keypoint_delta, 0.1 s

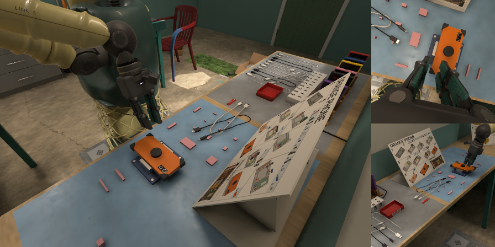R -113 370 429, 24 94 -24, -71 0 -71, 24. Base. Camera 480, -1 67 74, 100 1 0

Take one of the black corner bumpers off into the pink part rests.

R500505499499499501499499501
